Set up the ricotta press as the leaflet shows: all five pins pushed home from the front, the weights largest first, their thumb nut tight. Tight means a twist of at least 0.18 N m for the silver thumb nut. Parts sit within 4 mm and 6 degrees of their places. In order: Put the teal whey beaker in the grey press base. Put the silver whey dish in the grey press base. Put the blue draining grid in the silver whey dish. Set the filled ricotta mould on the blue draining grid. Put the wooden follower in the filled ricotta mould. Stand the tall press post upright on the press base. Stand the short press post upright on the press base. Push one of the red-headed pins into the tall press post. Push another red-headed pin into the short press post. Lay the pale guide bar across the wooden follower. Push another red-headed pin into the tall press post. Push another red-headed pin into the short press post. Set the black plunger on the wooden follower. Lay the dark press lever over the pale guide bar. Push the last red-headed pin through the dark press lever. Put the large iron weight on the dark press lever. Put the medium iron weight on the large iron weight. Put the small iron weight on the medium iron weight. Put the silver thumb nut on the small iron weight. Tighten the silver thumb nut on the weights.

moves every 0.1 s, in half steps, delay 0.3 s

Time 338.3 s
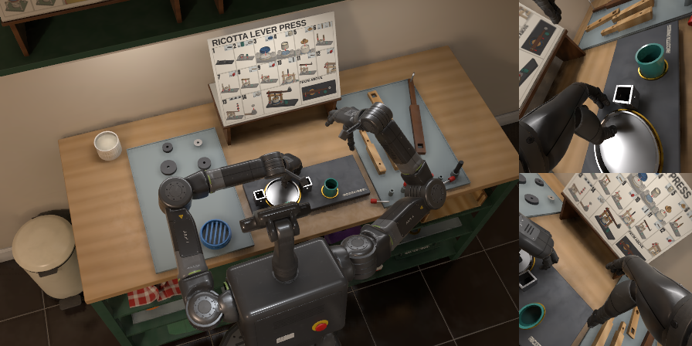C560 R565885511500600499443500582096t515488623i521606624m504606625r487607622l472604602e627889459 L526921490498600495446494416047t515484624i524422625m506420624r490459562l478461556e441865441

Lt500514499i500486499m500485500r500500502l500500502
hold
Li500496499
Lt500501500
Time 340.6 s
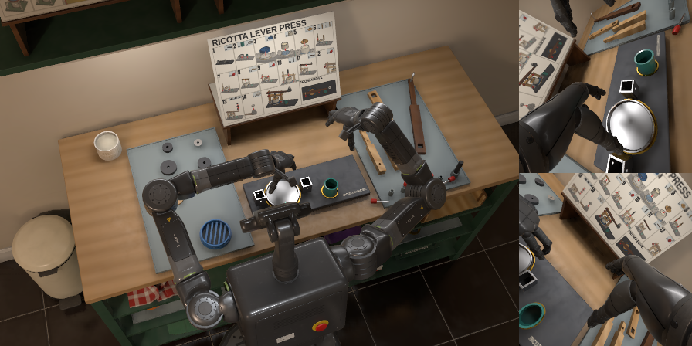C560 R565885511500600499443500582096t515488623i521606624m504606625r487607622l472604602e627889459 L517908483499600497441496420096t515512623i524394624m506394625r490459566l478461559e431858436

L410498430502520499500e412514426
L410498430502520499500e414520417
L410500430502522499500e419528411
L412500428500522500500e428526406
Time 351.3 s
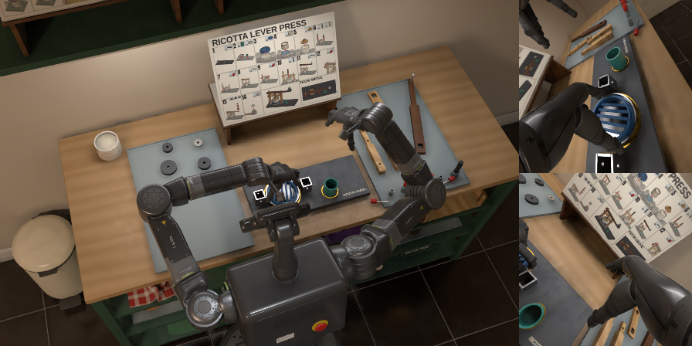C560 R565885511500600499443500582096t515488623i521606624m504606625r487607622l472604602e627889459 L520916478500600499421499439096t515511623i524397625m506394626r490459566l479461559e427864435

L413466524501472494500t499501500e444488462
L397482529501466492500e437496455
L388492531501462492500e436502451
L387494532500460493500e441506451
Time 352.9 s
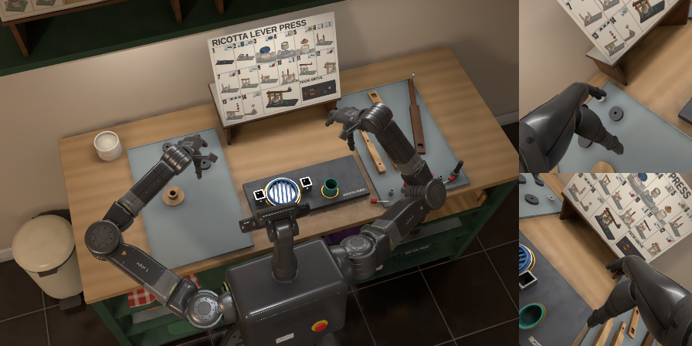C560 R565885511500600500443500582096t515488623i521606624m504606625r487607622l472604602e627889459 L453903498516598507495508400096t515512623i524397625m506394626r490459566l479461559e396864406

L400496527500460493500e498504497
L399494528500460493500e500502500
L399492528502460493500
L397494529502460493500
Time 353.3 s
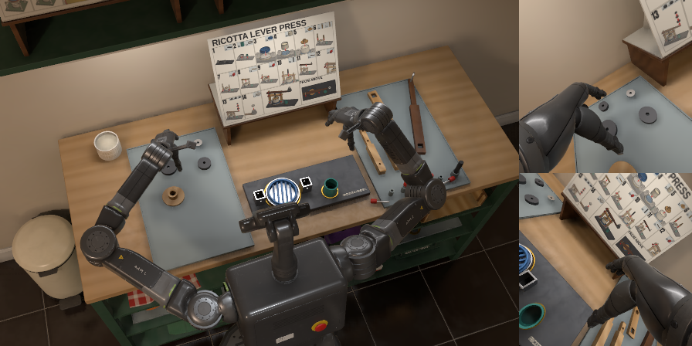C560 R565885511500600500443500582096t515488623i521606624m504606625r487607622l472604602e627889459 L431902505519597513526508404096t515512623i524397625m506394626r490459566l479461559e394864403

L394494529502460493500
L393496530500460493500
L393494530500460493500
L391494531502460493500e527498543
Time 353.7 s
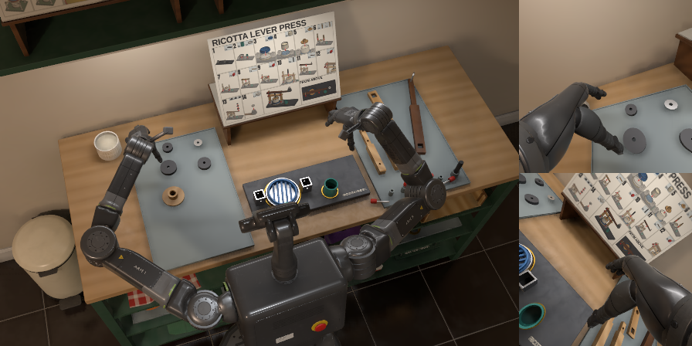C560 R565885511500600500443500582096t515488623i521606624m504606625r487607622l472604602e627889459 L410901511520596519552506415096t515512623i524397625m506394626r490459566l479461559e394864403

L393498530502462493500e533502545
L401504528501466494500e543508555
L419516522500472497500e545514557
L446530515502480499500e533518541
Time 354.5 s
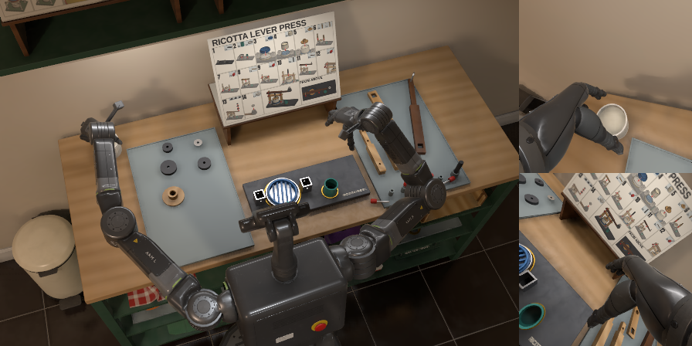C560 R565885511500600500443500582096t515488623i521606624m504606625r487607622l472604602e627889459 L372903522518594528585499447096t515512623i524397625m506394626r490459566l479461559e405867419

hold
hold
hold
hold
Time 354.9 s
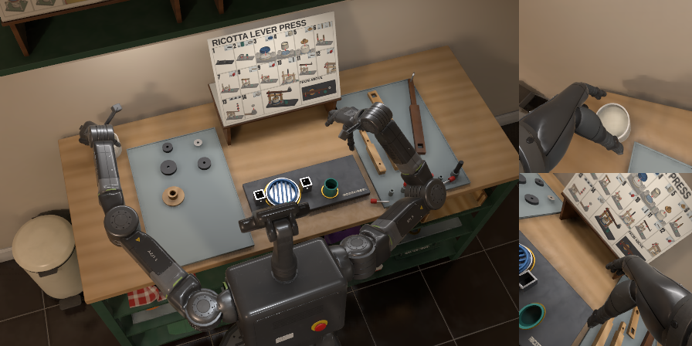C560 R565885511500600500443500582096t515488623i521606624m504606625r487607622l472604602e627889459 L369908523518594529587499450096t515512623i524397625m506394626r490459566l479461559e406870421

hold
L502496496
L504496495
hold
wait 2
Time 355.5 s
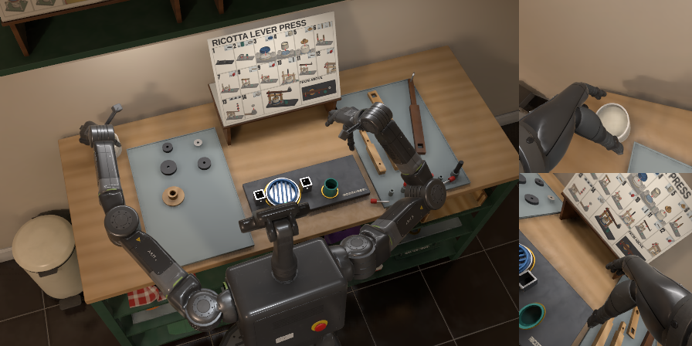C560 R565885511500600499443500582096t515488623i521606624m504606625r487607622l472604602e627889459 L370908523517594529587499450096t515512623i524397625m506394626r490459566l479461559e406870421

L500508497t500499501i500499500m500502500
L500518497503500500500
L500528497
L499532496
L500528497
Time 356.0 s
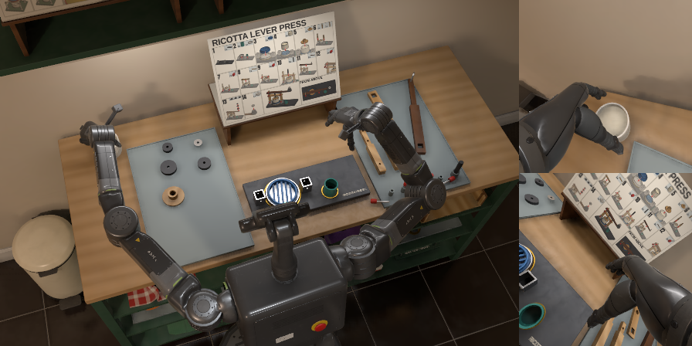C560 R565885511500600500443500582096t515488623i521606624m504606625r487607622l472604602e627889459 L370909523517594529587499450096t515511623i524397625m506394626r490459566l479461559e405870420

L500520497
L502508499
hold
hold
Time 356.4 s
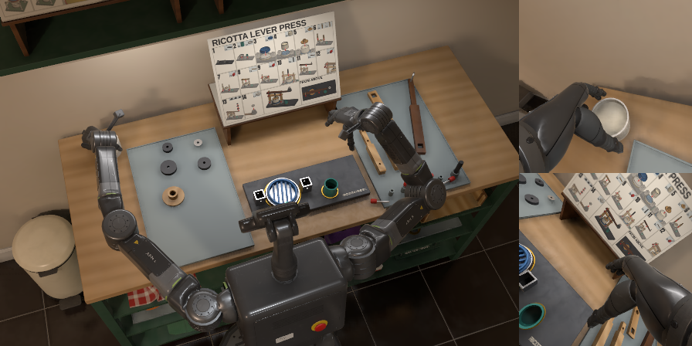C560 R565885511500600500443500582096t515488623i521606624m504606625r487607622l472604602e627889459 L370914523517594530587500450096t515510623i524396625m506396626r490459566l479461559e404873419

hold
Lt500491501i500506500m500504499
hold
Lt500492501i500505500m500505500
Lt500494500i500506500m501506500
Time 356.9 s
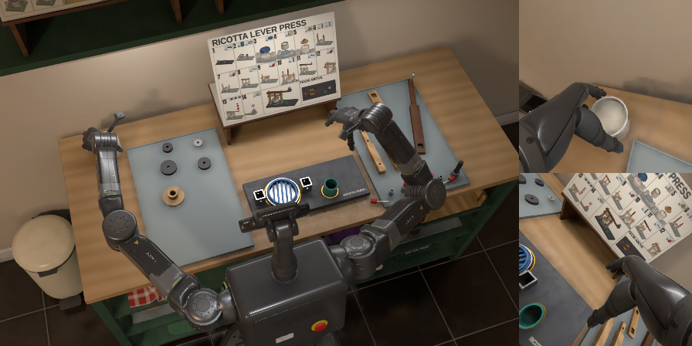C560 R565885511500600500443500582096t515488623i521606624m504606625r487607622l472604602e627889459 L370916523517594530587500450096t515510623i524396625m506396626r490459566l479461559e404874419

Lt500495500i500506500
Lt499500500i500506500m500505500
Lt500501500i500501500m500505500
Lm500505500
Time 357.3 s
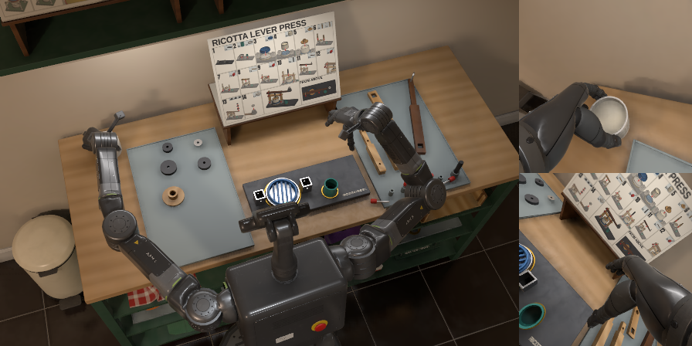C560 R565885511500600500443500582096t515488623i521606624m504606625r487607622l472604602e627889459 L370916523517594530587500450080t515500624i524405625m506403625r490459566l479461559e404874419

Lt500497500i500502500m500501500
Lt500486501i500508501m500505500r500500499l500500499
Lt501475500i499513501m500510500r500500497l501500497
Lt501467499i499516501m500515499
L500492497t501469498i499516500r500500497l501499497
L500482497t501468498i499517500m500515499r500500497
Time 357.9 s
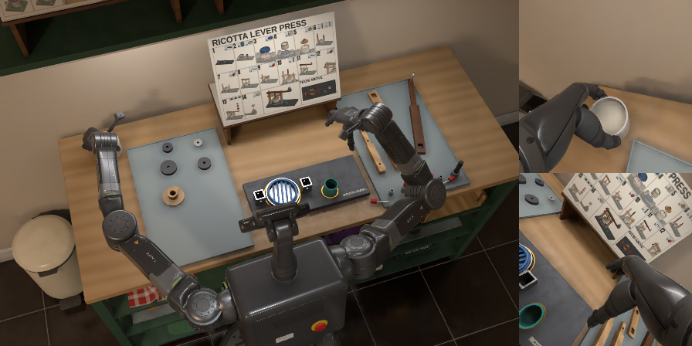C560 R565885511500600500443500582096t515488623i521606624m504606625r487607622l472604602e627889459 L370916523517594530587500450077t515500624i524408625m506407625r490459565l478461559e404874419

L508464494500502500500t502469498l500500498
L520446490500506500500r500500497l500500498
L542440483500512500500
L567448475500518500500t503469498r500499497l500499498e474470462
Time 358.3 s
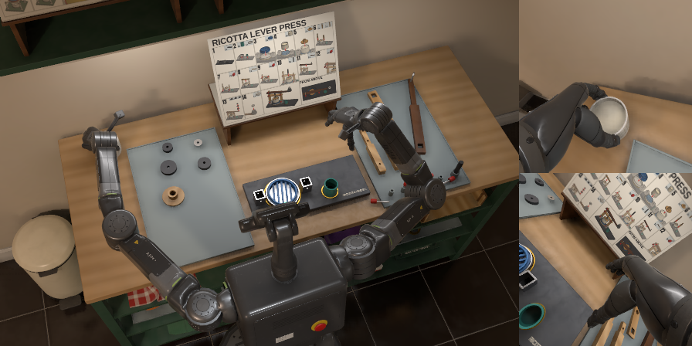C560 R565885511500600499443500582096t515488623i521606624m504606625r487607622l472604602e627889459 L370915523517594530587500450076t514499625i524408626m507408625r490459561l479460555e404873419

L589462472502526499500e469476455
L602476466500530500500e471486454
L610484463500534500500r499499498l500499498e475492463
L611486465500534500500e482494469
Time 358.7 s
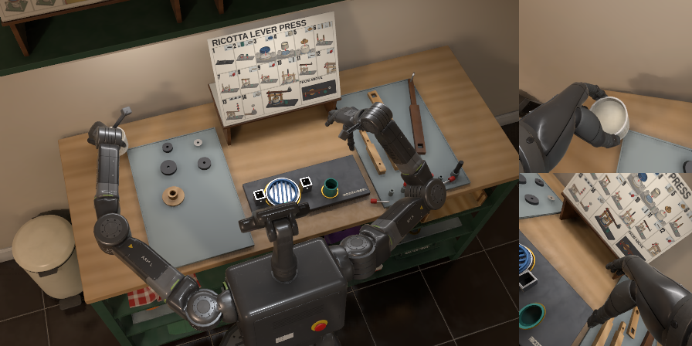C560 R565885511500600500443500582096t515488623i521606624m504606625r487607622l472604602e627889459 L380905520520594528581500442075t514499625i524408626m507408625r490459558l479459553e400868414

L611488465500536497500e485498474
L613488464499536498500e491498484
L613486464499536498500e494496489
L614484465499536498500e499494496
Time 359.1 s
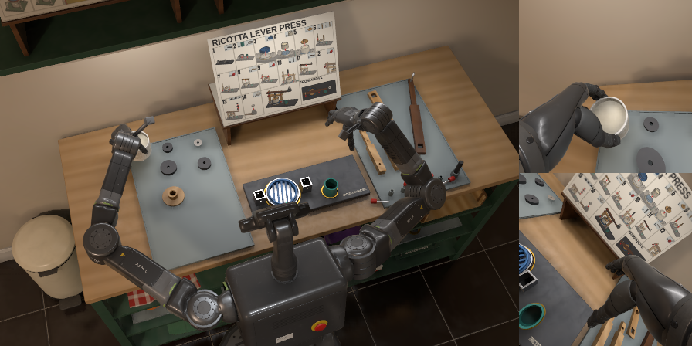C560 R565885511500600499443500582096t515488623i521606624m504606625r487607622l472604602e627889459 L402902513525594523566501425075t515499625i524408626m507408626r490458556l478458551e395865405

L611486465499538498500e500496497
L611488465500538500500e504496505
L611488465502538499500e507500512
L611488465500536497500e510496517
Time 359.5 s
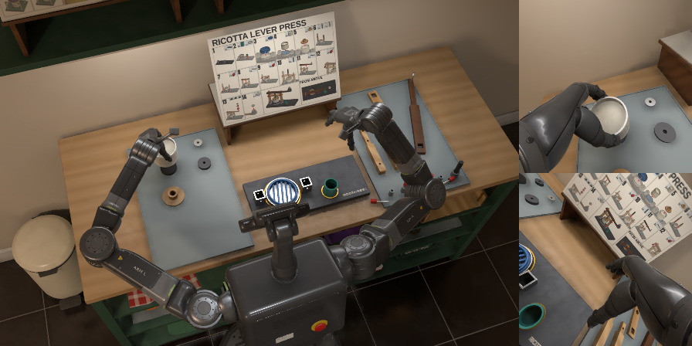C560 R565885511500600499443500582096t515488623i521606624m504606625r487607622l472604602e627889459 L425900507530594516546500411075t515499625i524408626m507408626r490458556l478458551e393865402

L611486465499536498500
L611486465500536500500
L611484465500536500500t504469498i498517500m499515498r500499500
L611488465500536500500
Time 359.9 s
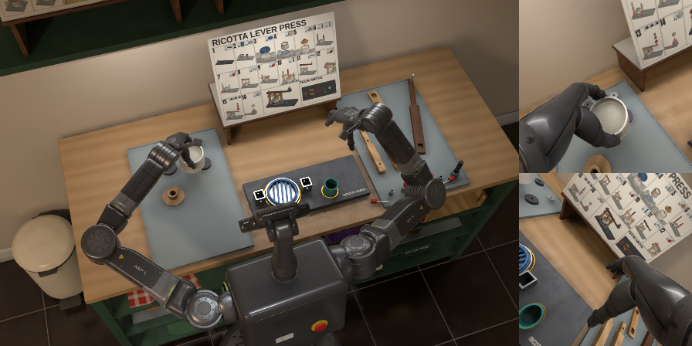C560 R565885511500600499443500582096t515488623i521606624m504606625r487607622l472604602e627889459 L445899501533594509524501403075t515499625i524408626m507408626r490458556l478458551e394864404

L611488465499536498500e531490539
L609488466499536498500e535488541
L611486465502536499500e541488545
L611488465502536499500t501469498
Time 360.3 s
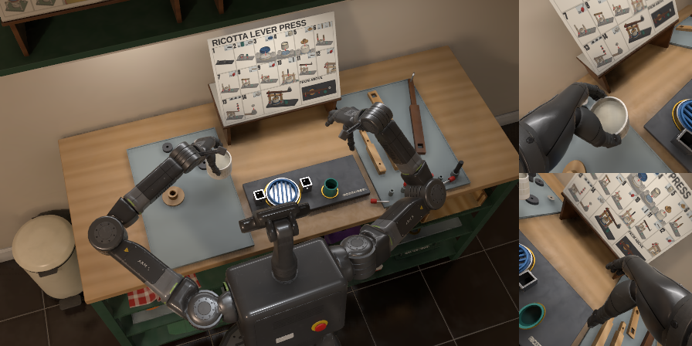C560 R565885511500600500443500582096t515488623i521606624m504606625r487607622l472604602e627889459 L470897493534594499496500400075t516499625i523408626m506408625r490457556l478458551e398863410

L611486465500534500500
L608486464499532498500
L605490464499532498500
L598498467502530499500t500469498e558498544
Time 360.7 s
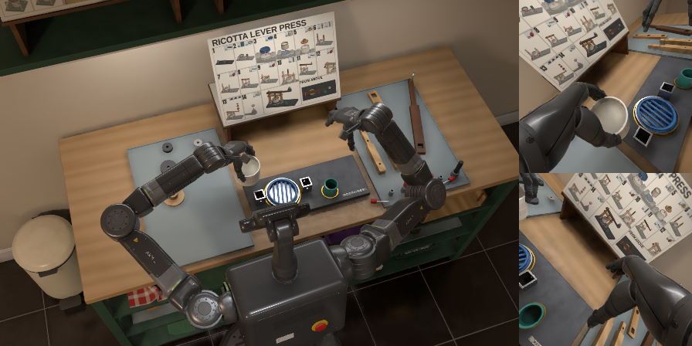C560 R565886511500600499443500582096t515488623i521606624m504606625r487607622l472604602e627889459 L493895486533594491471500404075t516499625i523408626m506408625r490457556l478458551e406861419

L580512473502524499500e549502536
L556526481502516499500
L529532489499508498500
L510528493
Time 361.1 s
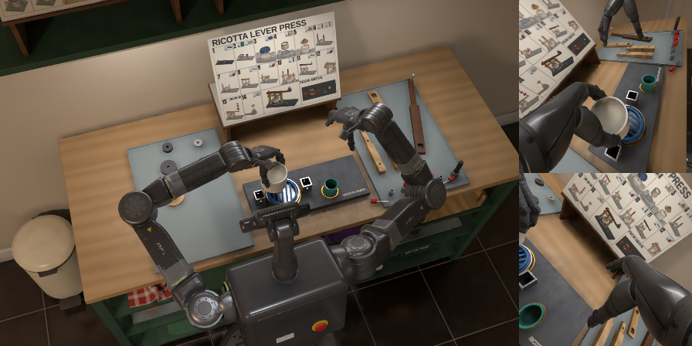C560 R566885511500600499443500582096t515488623i521606624m504606625r487607622l472604602e627889459 L512894480530594484453500412075t516499625i523408626m506408625r490457556l478458551e417860428

L502516496
hold
hold
hold
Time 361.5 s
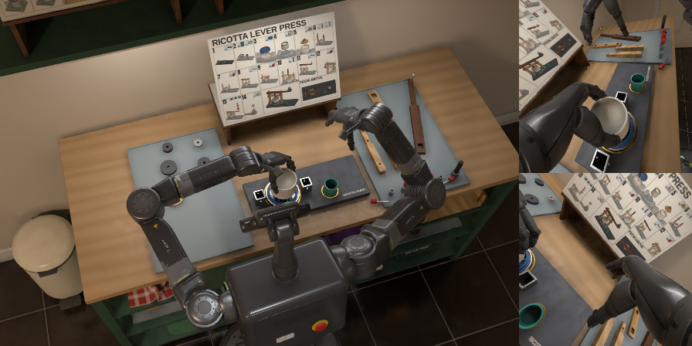C560 R565885511500600499443500582096t515488623i521606624m504606625r487607622l472604602e627889459 L520901478529594481447500415075t515499625i523408626m506408625r490457556l478458551e421863432

hold
L496496498
L494496499
hold
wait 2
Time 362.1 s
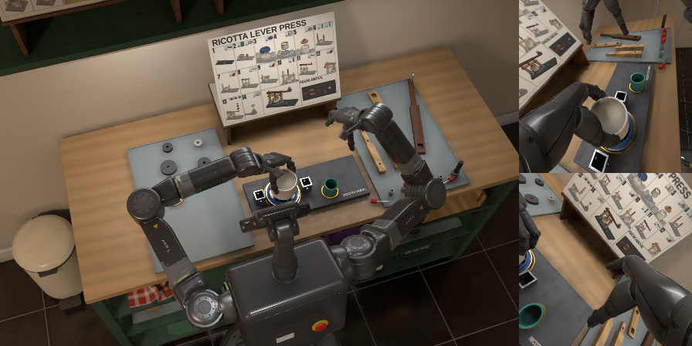C560 R565885511500600500443500582096t515488623i521606624m504606625r487607622l472604602e627889459 L520901478529594482447500415075t515499625i523408626m506408625r490457556l478458551e421863432

L499500498
L499504496
L499510496
L499514496
L499516498
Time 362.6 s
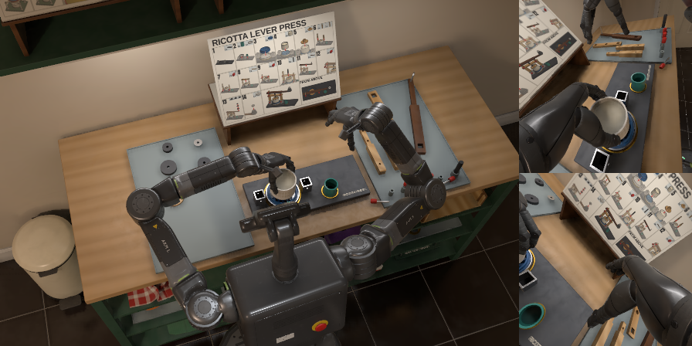C560 R565885511500600500443500582096t515488623i521606624m504606625r487607622l472604602e627889459 L520902478529594482447500415075t515499625i523408626m506408625r490457556l478458551e421864432

L499516498
L498512497t500469498m501515499
L499508496
hold
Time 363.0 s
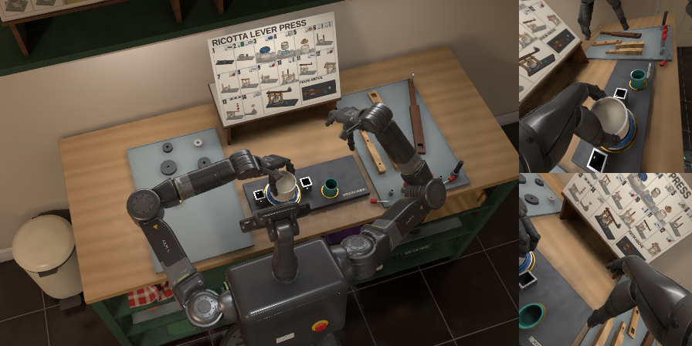C560 R565885511500600499443500582096t515488623i521606624m504606625r487607622l472604602e627889459 L520905478529594482447500415075t515499625i523408626m506408625r490457556l478458551e421865432

hold
hold
L499498498t501484500i499508500m500508499
Lt501500500i499500500m500501500
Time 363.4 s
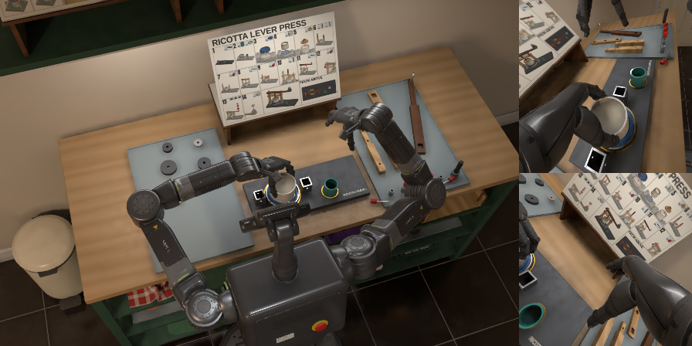C560 R565885511500600500443500582096t515488623i521606624m504606625r487607622l472604602e627889459 L520907478529594481447500415075t513498624i524408626m506408626r490457556l478458551e421867432

Lt500501500i500499500m500499500
Lt500501500i500498500m500498500
Lt500501500i500498500m500498500
Lt500502500i500497500m500497500
Lt501506500i500493500m500494500r500500503l500501503
Lr500501504
Lt501503500m500496500r500503505l501502506
Lr500502505l500501504
Lt501500500r500500504l500500503
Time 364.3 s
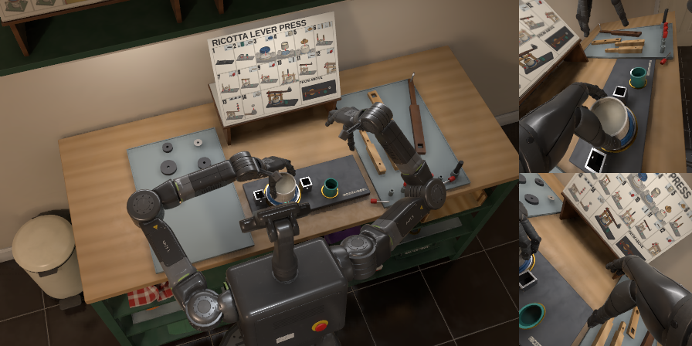C560 R565885511500600499443500582096t515488623i521606624m504606625r487607622l472604602e627889459 L520907478529594482447500415090t514506624i524400625m506401626r490457558l478459552e421867432

Lr500499503l500500502
Lr500500502
Ll501500501
L499490498r500501501l501500501
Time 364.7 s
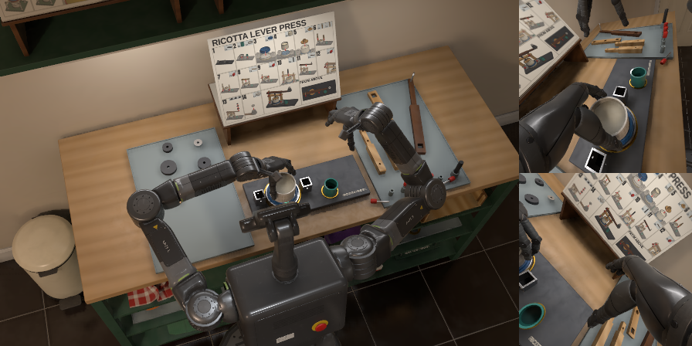C560 R565885511500600499443500582096t515488623i521606624m504606625r487607622l472604602e627889459 L520907478529594482447500415094t514507624i524399625m506399626r490460563l478460557e421867432

L500478497
L500462497r500500501
L499446496e505468496
L498442497
L499450498
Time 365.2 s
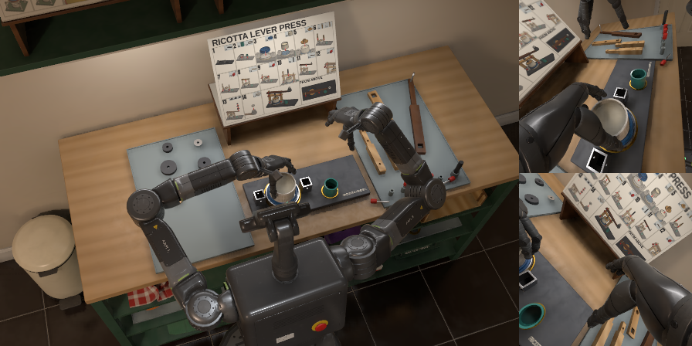C560 R565885511500600499443500582096t515488623i521606624m504606625r487607622l472604602e627889459 L520905478529594482447500415094t515507624i524399625m506399626r490460566l479460559e421866432

L499468498
hold
hold
hold
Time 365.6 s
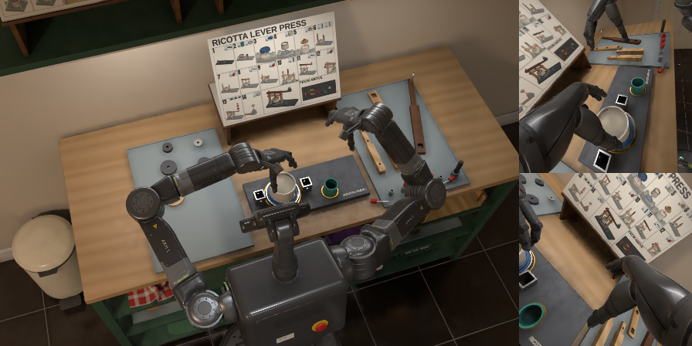C560 R565885511500600500443500582096t515488623i521606624m504606625r487607622l472604602e627889459 L520895478529594482447500415094t515507624i524399625m506399626r490460566l479460559e421860432

L485500496501500502500t500496500i500503500m500502500
L465502496502502503500t500490500i500509500m500508500
L438506497505504506500t500487500i500512500m500511500
L415508496506504508500t500488500i500511500m500511500
L399510495507504510500t500487500i500511500m500512500e438512454
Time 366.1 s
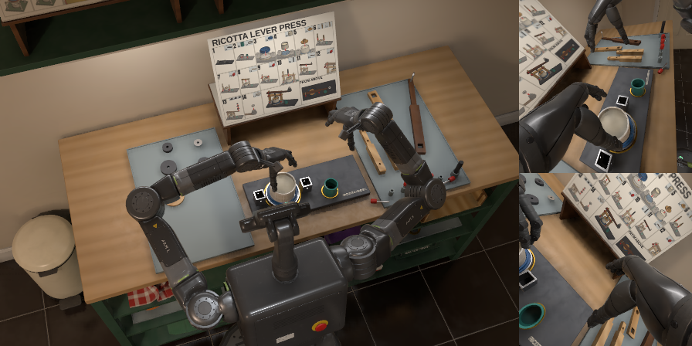C560 R565886511500600499443500582096t515488623i521606624m504606625r487607622l472604602e627889459 L520894478529594482447500415093t515507624i524399625m506399626r490460566l479460559e421860431

L395510496507504510500t500494500i500511500m500512500e440512450
L392512496507506510500t500495500i500504500m500505500e443514447
L392512496507506510500t500497500i500504500m500505500
L392514496507506510500t500497500
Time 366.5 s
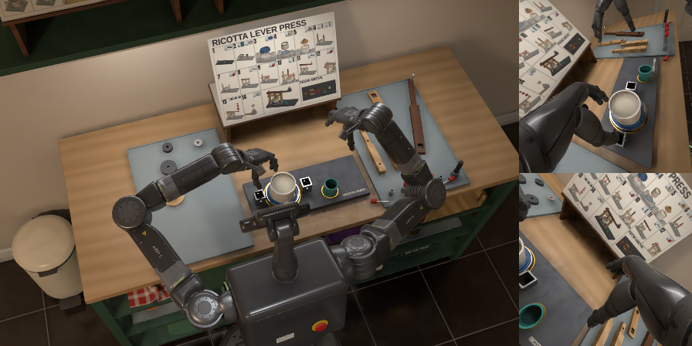C560 R565885511500600499443500582096t515488623i521606624m504606625r487607622l472604602e627889459 L503896478524596485445500416062t515491624i524415626m506413626r490460566l479460559e411862424

L390512497507504510500t500495500i500504500m500504499r500500499
L390512497508504511500t500499500i500501500m500501500r500500501
L392512496508504511500r500500501e464512445
L392510496506506511500t500501500r500500501e468510447
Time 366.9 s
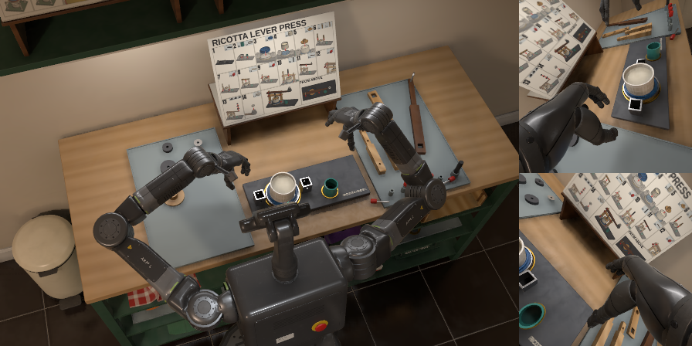C560 R565885511500600499443500582096t515488623i521606624m504606625r487607622l472604602e627889459 L482899477517598489442501419049t515485624i524422626m506421626r490460566l479460559e400866413

L393510497506506511500e472512449
L393512497507504510500r500500499e476516451
L395514496507504510500e479516456
L402520496507504510500e483518460
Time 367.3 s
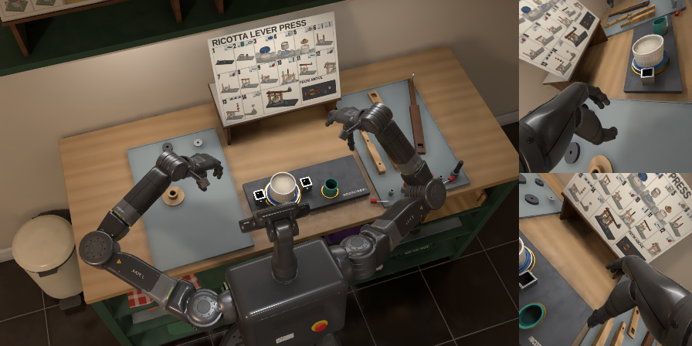C560 R565885511500600499443500582096t515488623i521606624m504606625r487607622l472604602e627889459 L462902477510599494440501420046t515484624i524423626m506422626r490460567l479460559e392869401

L418528496506504508500e487516465
L440536497505502506500
L465540496
L486534498
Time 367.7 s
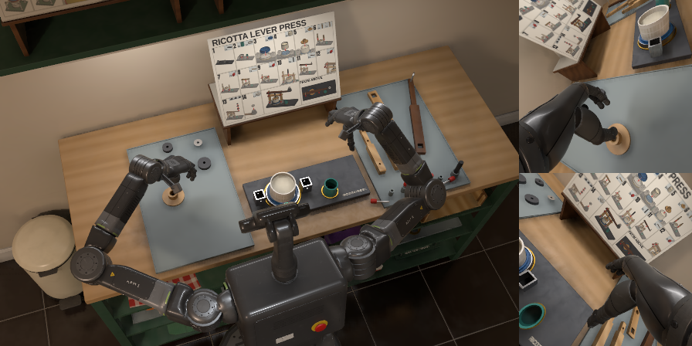C560 R565885511500600499443500582096t515488623i521606624m504606625r487607622l472604602e627889459 L438905477503600498437501423046t515484624i524423626m506422626r490460566l479460559e387873391

L494524499
hold
L500502497
hold
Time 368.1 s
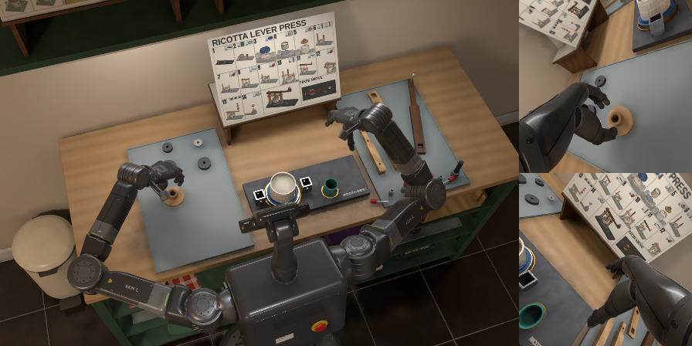C560 R565885511500600500443500582096t515488623i521606624m504606625r487607622l472604602e627889459 L429913476500600500436500423046t515484624i524423626m506422626r490460566l479460559e386876387

hold
hold
L502498499500502500500
hold
